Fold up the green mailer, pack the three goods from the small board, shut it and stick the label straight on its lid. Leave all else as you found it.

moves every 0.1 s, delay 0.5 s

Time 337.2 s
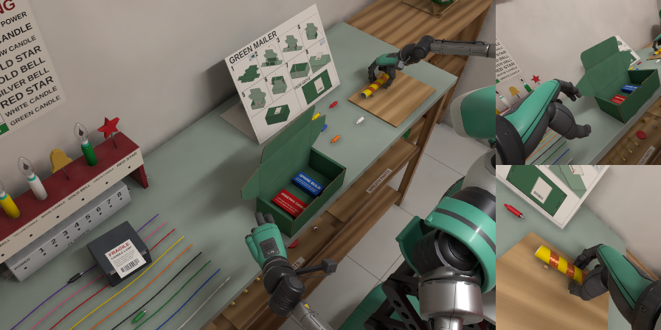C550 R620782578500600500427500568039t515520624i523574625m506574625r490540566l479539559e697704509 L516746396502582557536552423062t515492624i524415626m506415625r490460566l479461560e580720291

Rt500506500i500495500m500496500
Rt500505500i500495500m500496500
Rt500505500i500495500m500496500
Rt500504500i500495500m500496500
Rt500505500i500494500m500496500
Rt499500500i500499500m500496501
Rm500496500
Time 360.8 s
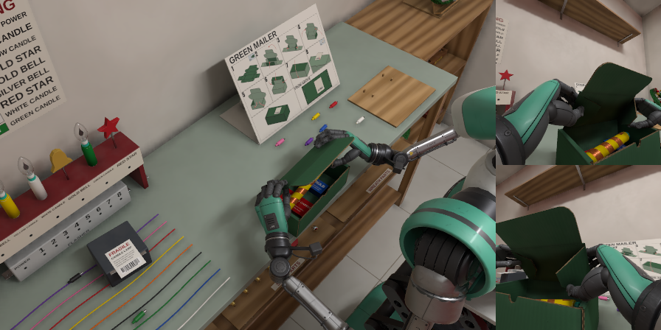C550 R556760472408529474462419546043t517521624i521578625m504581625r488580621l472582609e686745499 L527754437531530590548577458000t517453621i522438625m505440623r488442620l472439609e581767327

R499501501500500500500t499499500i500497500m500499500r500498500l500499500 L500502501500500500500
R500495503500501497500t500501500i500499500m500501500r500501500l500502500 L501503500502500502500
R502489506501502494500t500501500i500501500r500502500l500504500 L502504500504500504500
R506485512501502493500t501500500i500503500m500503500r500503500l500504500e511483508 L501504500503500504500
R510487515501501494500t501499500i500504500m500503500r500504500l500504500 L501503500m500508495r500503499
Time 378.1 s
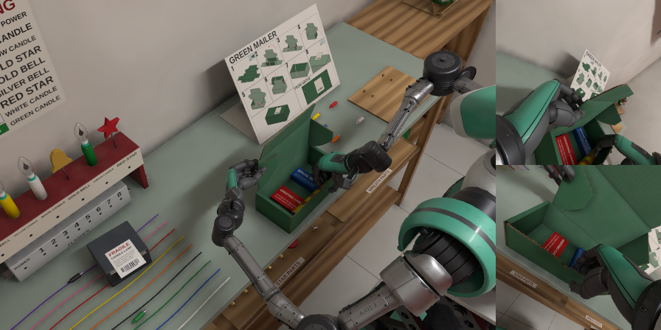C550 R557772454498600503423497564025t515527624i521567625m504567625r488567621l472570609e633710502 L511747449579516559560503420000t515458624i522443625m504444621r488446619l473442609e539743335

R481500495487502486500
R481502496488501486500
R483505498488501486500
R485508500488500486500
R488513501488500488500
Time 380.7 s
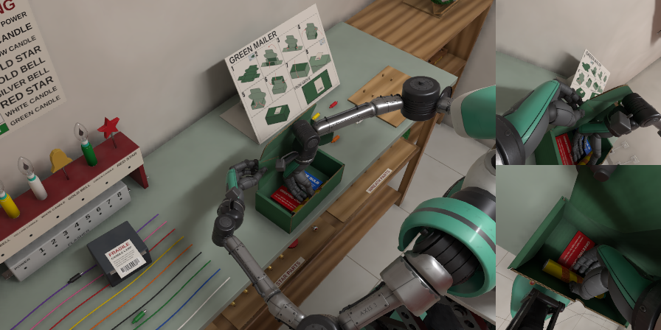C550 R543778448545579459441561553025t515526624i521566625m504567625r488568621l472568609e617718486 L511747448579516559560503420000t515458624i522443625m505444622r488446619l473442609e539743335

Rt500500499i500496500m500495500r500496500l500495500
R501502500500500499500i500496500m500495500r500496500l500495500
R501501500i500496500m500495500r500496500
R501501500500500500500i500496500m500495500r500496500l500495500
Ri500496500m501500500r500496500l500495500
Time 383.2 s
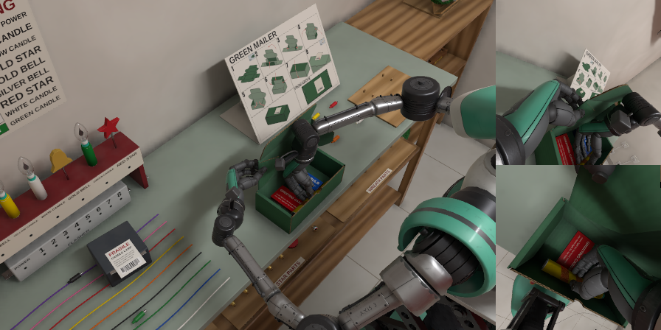C550 R543777448546579459441561553007t515532623i521554624m504555625r488554621l473552609e617717486 L511747449579516559560503420000t515458624i522443625m505444622r488445619l473442609e539743335

Rt500502502
Rt500505500
Rt500507500
Rt500500499i500506500m500506500r500506500l500506500
R500502500t500493500i500511501m500511500r500511500l500509500
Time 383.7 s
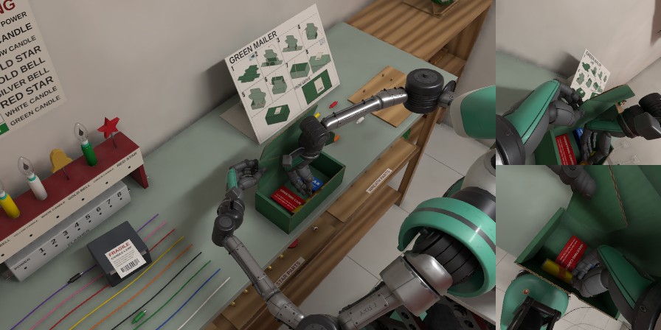C550 R543772449537587467436550558001t515535624i521551625m504552625r487552621l472553609e618714489 L511747448579516559560503420000t515458624i522443625m505444622r488445619l473442609e539743335

R500504499500501500500t500487500i500511500m500514500r500516501l500514500
R500505499501501501500t500488500i500513500m500513500r500512500l500510500
R500505499m500508500r500508500l500509500
R500505499500501501500
R500505499
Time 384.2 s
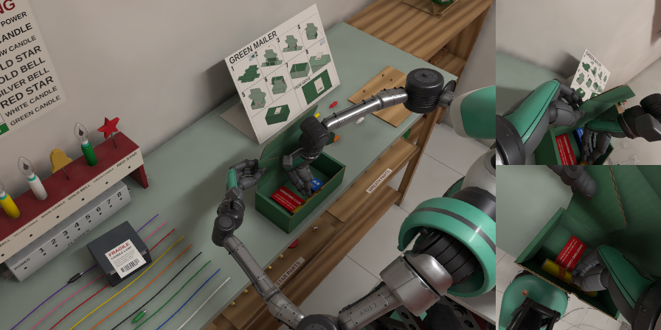C550 R543772449537587467436550558000t515539625i521553625m504553625r487553621l472556609e618714489 L511747449579516559560503420000t515458624i522443625m505444622r488445619l473442609e539743335

R501504499500501500500
R500505499
R500508499
R500511500501500501500
R499507501503500503500
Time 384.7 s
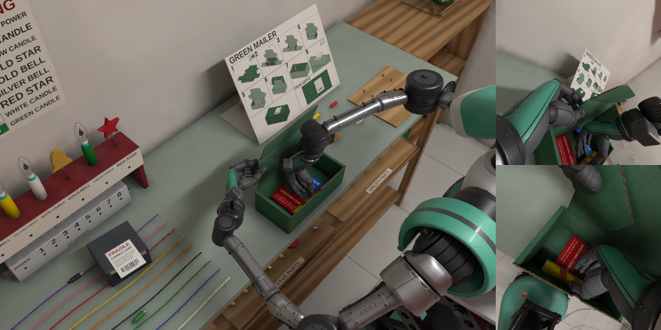C550 R543774449536587467436549559026t515526624i521568626m504568625r487568621l472570609e619715489 L511747449579516559560503420000t515458624i522443625m505444622r488445619l473442609e539743335

R497501503505500505500
R496499504506500506500
R496499505507500507500t500504500
R496499506507501507500
R497499505506501506500t499505499
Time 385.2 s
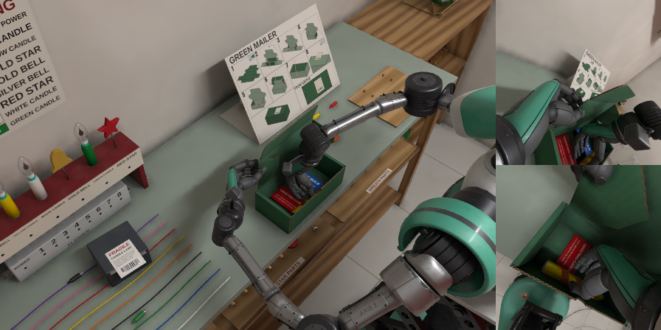C550 R543778448535587467436549560028t515526624i521568626m504568625r487569621l472570609e619717488 L511747449579516559560503420000t515458624i522443625m505444622r488445619l473442609e539743335

R499497503503500503500
R502495500499500499500t499507499
R503497498494500494500
R504500496491500490500t500501500
R505503494489499488500t500498500e496503494 Lt500472486m500504498r500503499
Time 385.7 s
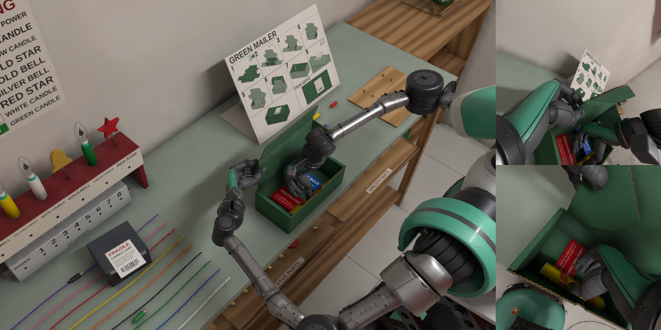C550 R540777450526593475432536564031t516523625i521568626m504568625r487569621l472570609e619715489 L511747448579516559560503420000t515458624i522443625m505444622r488445619l473442609e539743335

R505503495489500489500
R503501497493500493500t500498500
hold
hold
R500501500
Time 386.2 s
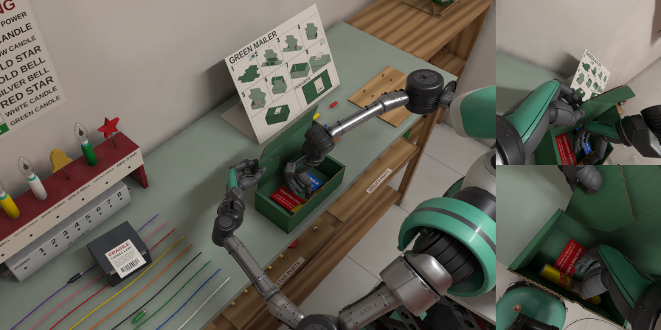C550 R541776450530591471434542563024t515529624i521568626m504568625r487569621l472570609e619716489 L511747449579516559560503420000t515458624i522443625m505444622r488445619l473442609e539743335

R500505500
R500508499501500501500
R499505500505500505500
R498500501509500509500
R498497503511501511500
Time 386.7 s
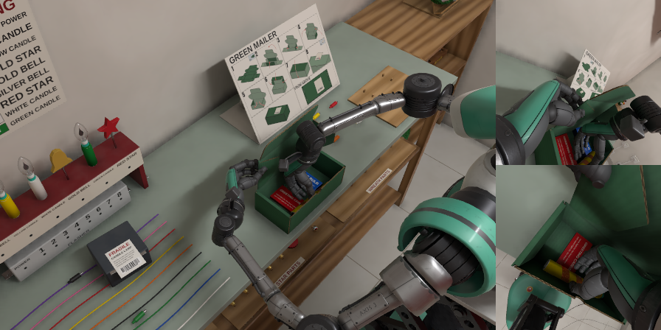C550 R543776448540584462439555558027t515526624i521568626m504568625r487569621l472570609e618717487 L511747449579516559560503420000t515458624i522443625m505444622r488445619l473442609e539743335

R498497503511501512500
R498497503512500512500t500503500
R498497503511500512500t500504500
R499499502507500508500
R500500501t500505500
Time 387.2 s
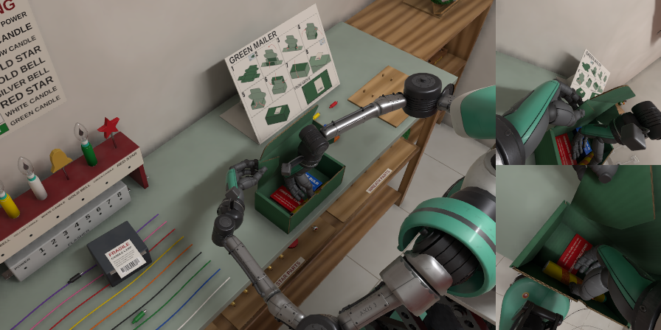C550 R542778448534588468436547560029t515524624i521568625m504568625r487569621l472570609e618717488 L511747449579516559560503420000t515458624i522443625m505444622r488445619l473442609e539743335

R500498501e499495500
R500496502501501500500t500506499
R500496501t499505499
R500498500
Rt500499500
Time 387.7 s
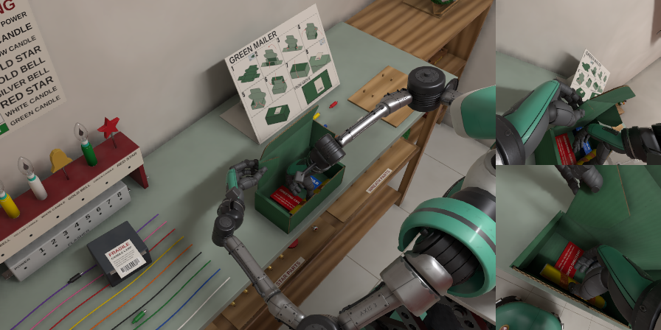C550 R540776450516597483429523567030t515523625i521568625m504568625r487569621l472570609e620714491 L511747448579516559560503420000t515458624i522443625m505444622r488445619l473442609e539743335

Rt500497500
hold
R501500499497501497500
R504501498492503492500
R506503497488504488500
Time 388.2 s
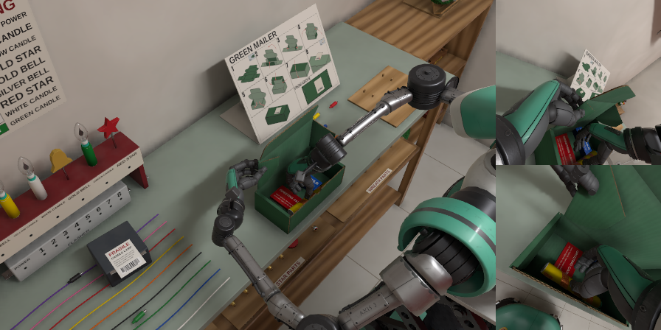C550 R540775450516597484430523568024t515529624i521568625m504568625r487569621l472570609e620712491 L511747449579516559560503420000t515458624i522443625m505444622r488445619l473442609e539743335

R507505496486504487500
R505507497487503488500
R503510498490502491500
R502509499494501495500
R501505499498500498500t500498501
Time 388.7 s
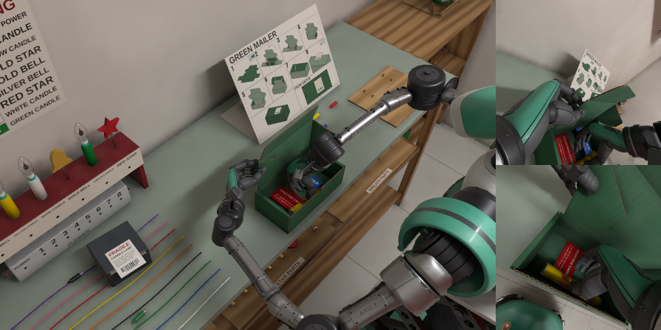C550 R541775449520596479432529568027t515526624i521568625m504568625r487569621l472570609e620713490 L511747449579516559560503420000t515458624i522443625m505444622r488445619l473442609e539743335

hold
hold
Rt500498500i501501500
Rt500499500i501498500m500497500r500498500l500497500
Rt500499500i500495500m500495500r500495500l500495500
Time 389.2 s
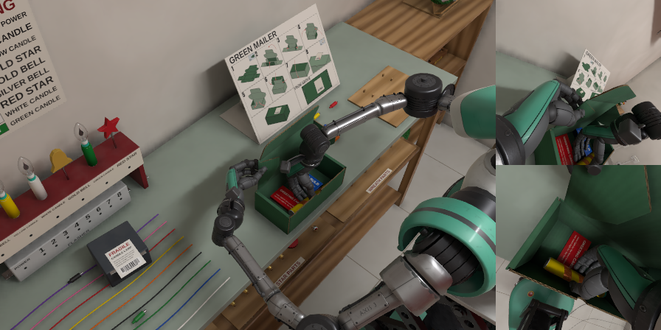C550 R544778448535585461443553563026t515527624i521568625m504568625r487569621l472570609e619718488 L511747449579516559560503420000t515458624i522443625m505444622r488445619l473442609e539743335

Ri500496500m500495500l500495500
Ri500495500m500495500r500495500l500495500
Ri500495500m500495500r500495500l500495500
Rm500497500l500495500
Rt500501500i500499500m500499500r500495500l500495500
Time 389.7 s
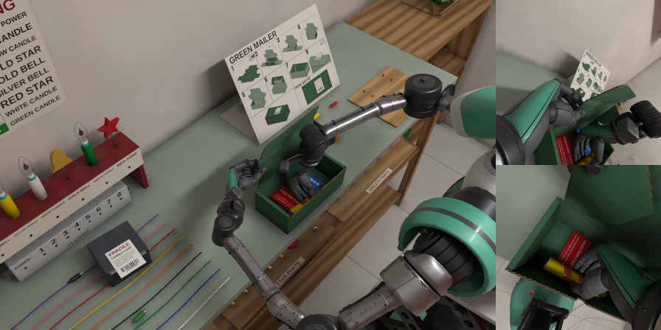C550 R544779448536585460443553563025t515527624i521567625m504567625r487568621l472569609e619718488 L511747449579516559560503420000t515458624i522443625m505444622r488445619l473442609e539743335

Rt500507499i500498499m500499499r500495500
Rt501513497i500496498m500498498
Rt501516496i499494498m500496498r500498499
Rt500510497i500498499m500498499
Rt500507498m500499500
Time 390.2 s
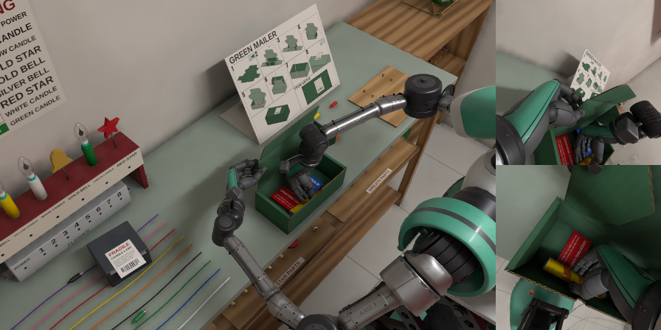C550 R544779448536585460443553563020t515525624i521560626m504561626r487560621l472561609e619718488 L511747449579516559560503420000t515458624i522443625m505444622r488445619l473442609e539743335

hold
Rr501498499
hold
hold
R500498500
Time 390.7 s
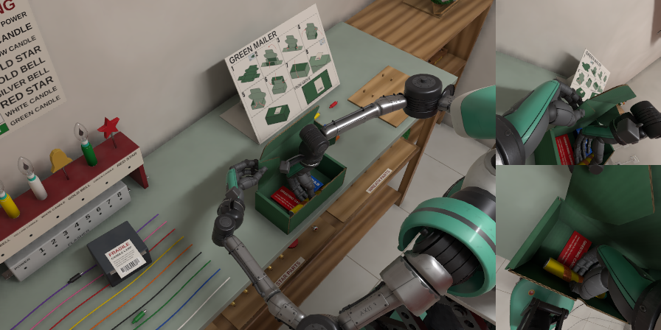C550 R544779447536585461443553563019t515526624i521560625m504561625r487559622l472558609e619718488 L511747449579516559560503420000t515458624i522443625m505444622r488445619l473442609e539743335

R500494501
R500490501502500502500
R499488501504500504500i499497500m500498500r500501500l500499500
R499486500506500506500t500503500m500498500r500501500
R499486500508500507500t500504500i500497500l501498500e503487506
R500490501506500506500t500500502i500499501m500496500r499497501l501495500e501489504
R500496500t500500502i500497501m500496501
Rt500501501i500497500m500496500r500496501l500497500
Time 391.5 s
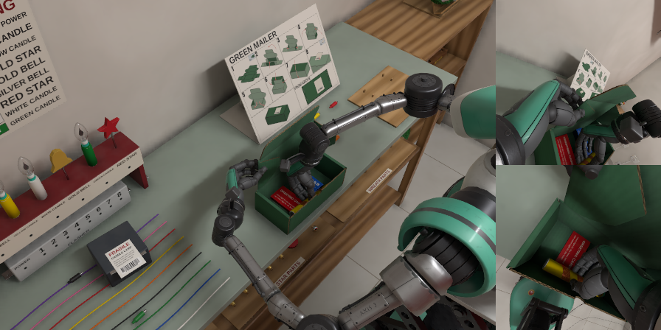C550 R544777448535585461443552563012t515532623i521559624m504560625r488557621l472558609e619717489 L511747449579516559560503420000t515458624i522443625m505444622r488445619l473442609e539743335

Rt500504501i500494500m500495500r500495500
Rt500505500m500496500 Lt501473486r501504498
Rt500501500i500499500m500502500r500502500l500503500
R500501500499500499500t500494500i500510500m500511500r501508499l500508500
R499503500498499498500t500487500i500516501m500517501r501513500l500517500
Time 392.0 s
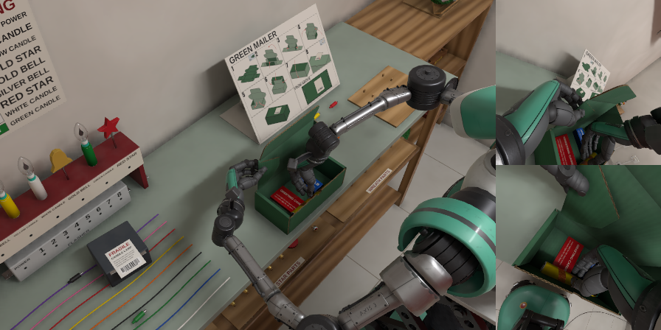C550 R543772448527591470438540567006t515534624i521556626m504555626r487556622l473553609e620713491 L511747449579516559560503420000t515458624i522443625m505444622r488445619l473442609e539743335

R499504500498499498500t500486500i500517500m500512500r500516500
R499505500497499497500m500509500l500509500 Lr500503499
R499505499497499497500i500505499l500506500
R499505500497498497500
R499504500498498497500i500501500
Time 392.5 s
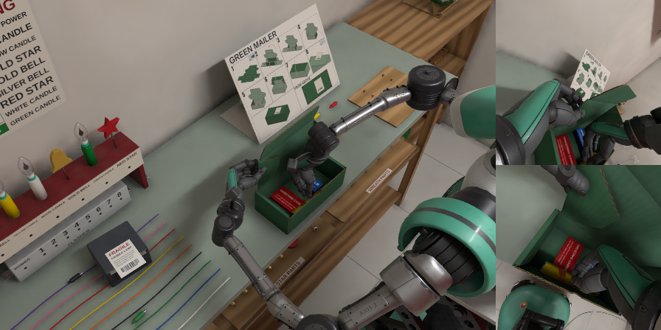C550 R543772448527591469438541567002t515537624i521553626m504555625r488555622l473556609e620713490 L511747449579516559560503420000t516458624i522443625m505444622r489445619l473442609e539743335

R499504500497499497500
R499504499497499497500
R499505500497499498500
R499507500
R500510499
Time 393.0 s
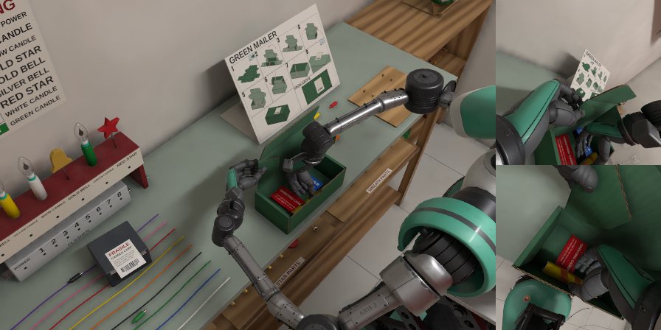C550 R543775448533588465439548563032t515523624i521570625m504570626r488571622l472573609e619715489 L511747449579516559560503420000t516458624i522443625m505444622r488445619l473442609e539743335

R500507500503500502500
R499501501507500507500
R498499502510500510500t500501500i500502500
R498497503512500511500
R498496503512500511500t499504500
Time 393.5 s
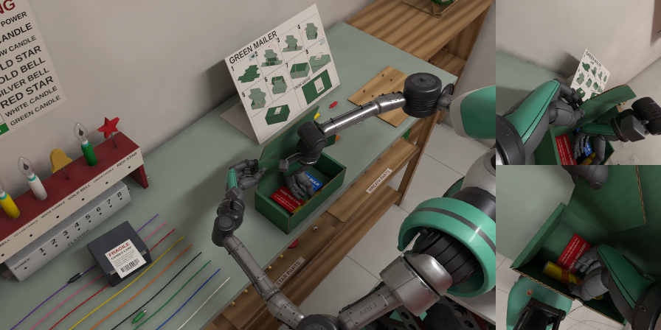C550 R542777448537585462440553560032t515523624i521570626m504570626r488571622l472573609e618717487 L511747449579516559560503420000t516458624i522443625m505444622r488445619l473442609e539743335

R498497503512500511500t499505499e503490505
R499499503508500509500t499505499
R500500502t499505499
R500500501t499506499
R500497501501500500500
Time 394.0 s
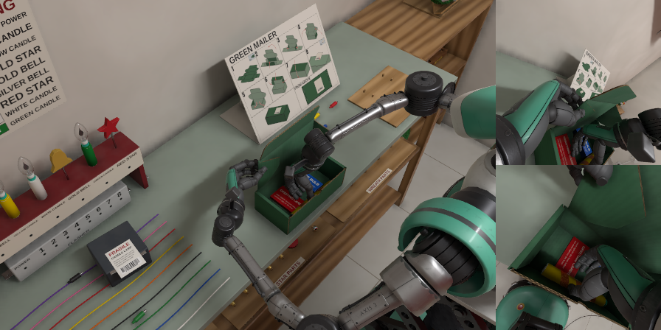C550 R541778448527592473435538565035t516520625i521570625m504570626r488571622l472573609e619716489 L511747448579516559560503420000t516458624i522443625m505444622r488445619l473442609e539743335

R501498500499500498500t499506499
R502500499495500495500t499504500
R503502498493500493500t500501500
R503503498492500492500t500499501
R502505498494500494500
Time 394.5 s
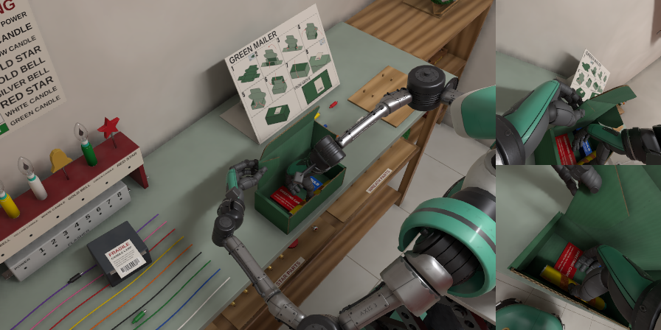C550 R540776449516597483431523569034t516522624i521571625m504570626r488571622l472573609e620713490 L511747448579516559560503420000t516458624i522443625m505444622r488445619l473442609e539743335

R500506499t500498500
R499504501502500502500t500499500
R498502503505500505500
R497499504507500507500
R497499505508500507500t500503500
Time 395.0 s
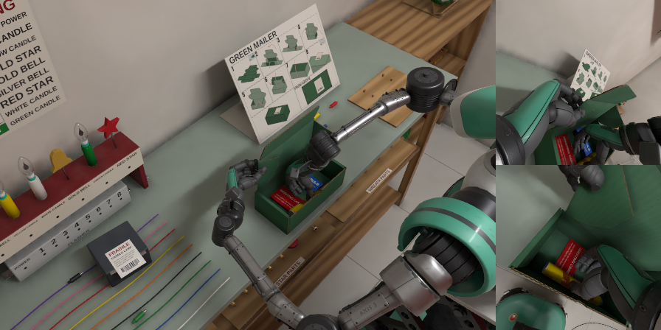C550 R541777449524594475434535566029t514527624i521571625m504570626r488571622l472573609e619714490 L511747449579516559560503420000t516458624i522443625m505444622r488445619l473442609e539743335

R498500504506500505500
Rt500505499
R500501501
R501499501t501507499
R500497501501500501500
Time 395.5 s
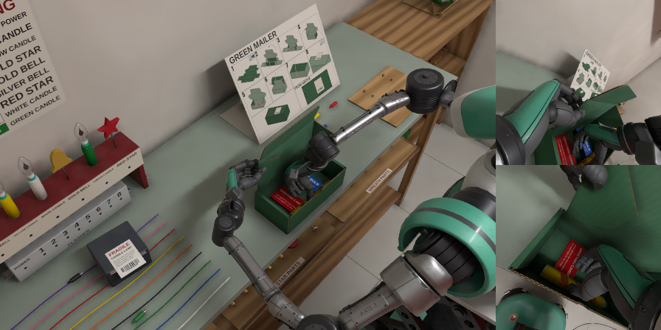C550 R540777449522595478433531567035t515521625i521571625m504570626r488571622l472573609e619715490 L511747448579516559560503420000t516458624i522443625m505444622r488445619l473442609e539743335

R500496500t500506499e500494501
R499497496499502499500
R497498491496505497500t500501500
R495499489495507496500t500497501
R495499488495507495500
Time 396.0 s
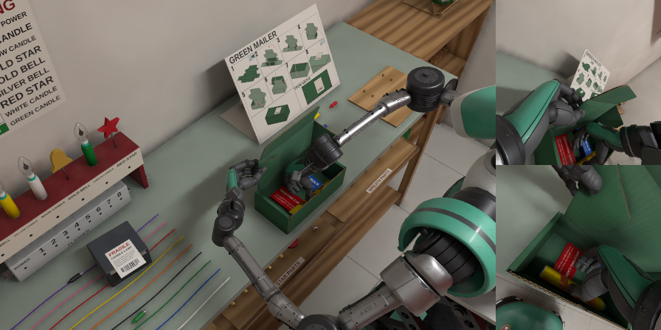C550 R540776450518597482432525569033t515523624i521571625m504570626r488571622l472573609e620714490 L511747448579516559560503420000t516458624i522443625m505444622r488445619l473442609e539743335

R497500491496505496500
hold
Rt500499500
hold
hold
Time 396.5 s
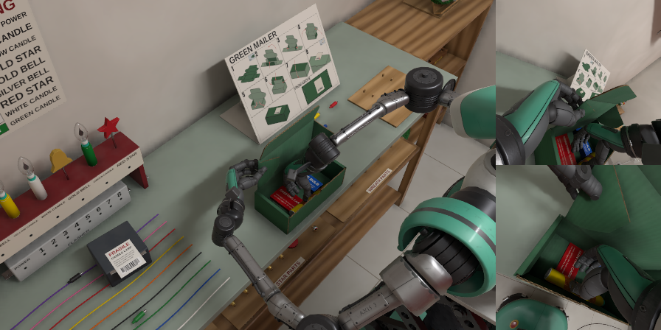C550 R539775447519595477436530571029t515526624i521571625m504570626r488571622l472573609e617713488 L511747449579516559560503420000t516458624i522443625m505444622r488445619l473442609e539743335

R501494500502493503500t500505500i500497500m500495500r500496500l500496500
R501489501504486505500t500506500i500495500m500494500r500495500l500495500
R502488502506482507500r500495500l500495500
R502492503506482507500t500505500i500495500m500494500r500495500l500495500
R502495504505482507500t500505500i500495500m500494500r500495500l500495500
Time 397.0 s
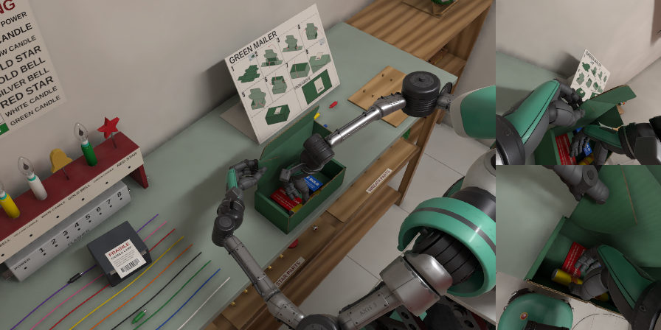C550 R538775445522594473441535573032t515523625i521571625m504570626r488571622l472573609e615714485 L511747449579516559560503420000t516458624i522443625m505444622r488445619l473442609e539743335

R502498505505482506500i500495500m500494500r500495500l500495500e512494513
R503500506505481506500t500505500i500495500m500494500r500495500l500494500
R503501507505481506500t500505500i500495500r500495500l500494500
R503501507505482507500i500495500r500496500
R503502507505482507500t501508498i500496499m500497499
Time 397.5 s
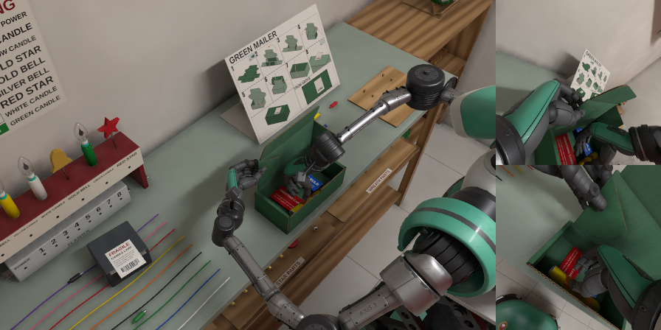C550 R538771446518597486422523558019t515530625i521565625m504563626r488565622l472567609e618711489 L511747449579516559560503420000t516458624i522443625m505444622r488445619l473442609e539743335

R504502507505482507500t500501500i500498500m500500499
R504502507505482506500
R504502506505482506500e515497511
R504502506505482507500e515496511
R504502507505482507500
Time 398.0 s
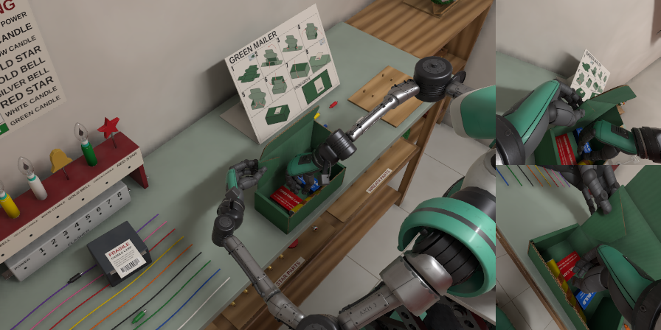C550 R539772450509600499405509531004t515537625i521557625m504556626r488557622l472559609e625710496 L511747449579516559560503420000t516458624i522443625m505444622r488445619l473442609e539743335

R505504507505482506500
R503508508504484506500
R503514507503487505500
R502519506502493503500
R501520505
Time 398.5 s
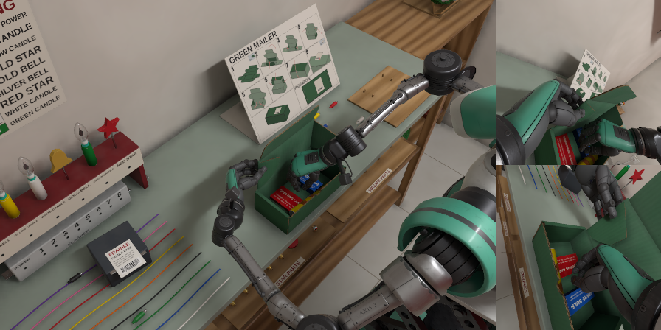C550 R541773454495599510400496496003t515538625i521556625m504556625r488557622l472558609e634709502 L511747449579516559560503420000t516458624i522443625m505444622r488445619l473442609e539743335

R502517505500500500500
R504513505
R507507506
R508503507
R509500508e509495505
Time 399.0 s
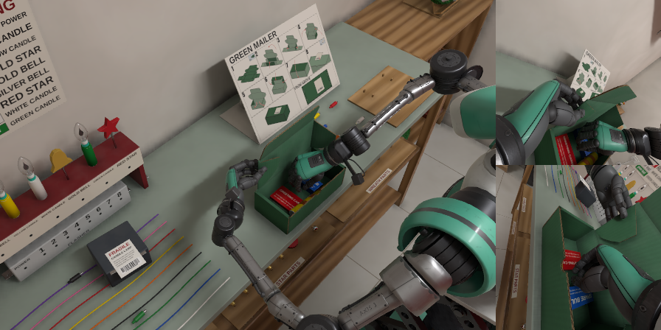C550 R542779457486598514403490477003t515538625i521556625m504556625r488557622l472558609e639712505 L511747449579516559560503420000t516458624i522443625m505444622r488445619l473442609e539743335

R509500509
R509500509
R508499508t499497500
R503492502t499495501
R497482494
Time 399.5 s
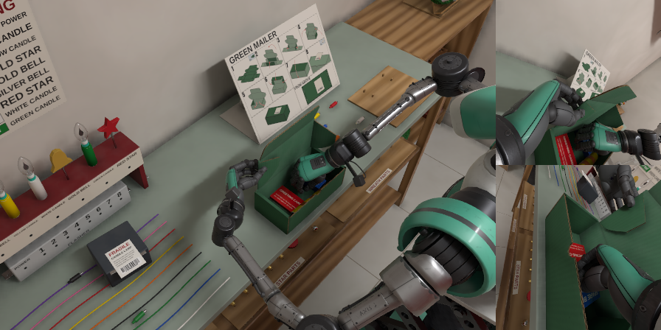C550 R545783460486598513403490477001t516540624i521556625m504556625r488557622l472558609e642714506 L511747449579516559560503420000t516458624i522443625m505444622r488445619l473442609e539743335

R495475489499503498500t499498500
R496475488498508496500t500501500
R496481489496513494500
R496489491495516493500e483493492
R495495493494517492500e482495491
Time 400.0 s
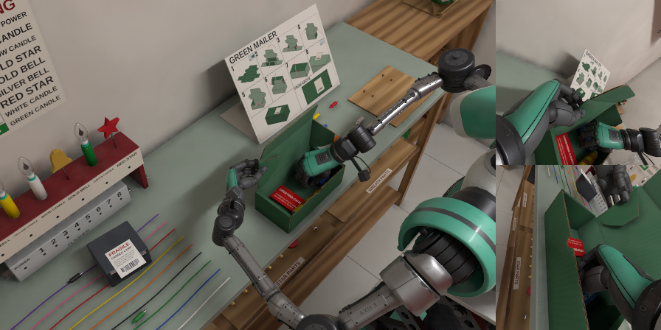C550 R547782463487598513403490477003t515537624i521556625m504556625r488557622l472558609e646713508 L511747449579516559560503420000t516458624i522443625m505444622r488445619l473442609e539743335

R496497494494517491500e482497490
R497499495494518491500e483500490
R497499494494518491500e484500490
R497499494495518491500 Lt500473486m500503499r500504498
R497499494495517492500
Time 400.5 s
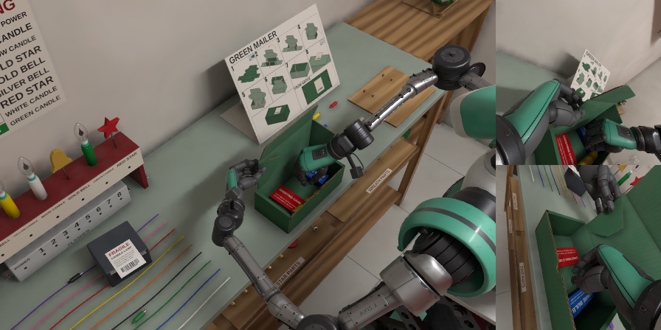C550 R545773458497600509400498497003t515538625i521556625m504556625r488557622l472558609e640708506 L511747449579516559560503420000t516458624i522443625m505444622r488445619l473442609e539743335

R497499495495517492500
R498500495494517491500
R498499495494518491500
R498499494495518492500
R498500494495518492500
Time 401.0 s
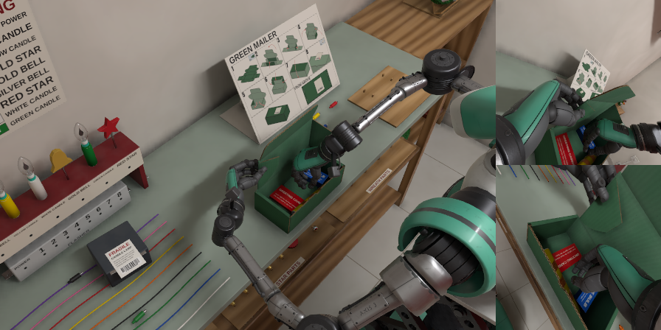C550 R544772454514599497405514527003t515538625i521556625m504556625r488557622l472558609e631708501 L511747449579516559560503420000t516458624i522443625m505444622r488445619l473442609e539743335

R498500495495517492500e488500489
R499500495494517491500e489500489
R499499495495516492500
R499499496497511495500
hold
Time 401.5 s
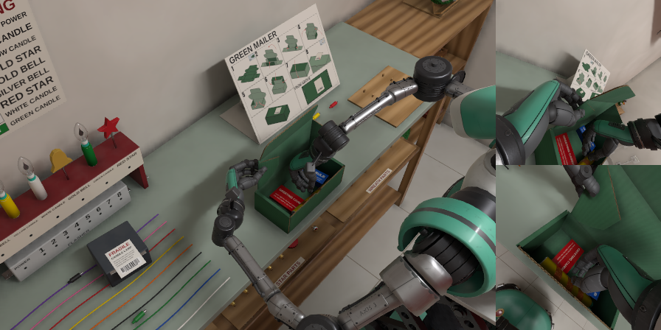C550 R544772451525595482421531552003t515538625i521556625m504556625r488557622l472558609e624709495 L511747449579516559560503420000t515458624i522443625m505444622r488445619l473442609e539743335

hold
hold
R500502501499499499500t500494500i500505500m500506501r500505500l501506500
R499504501498498498500t500489500i500511500m500511501r500508500l500507500
R499505500497498498500t500486500i500514500m500513500r500513500l500512500
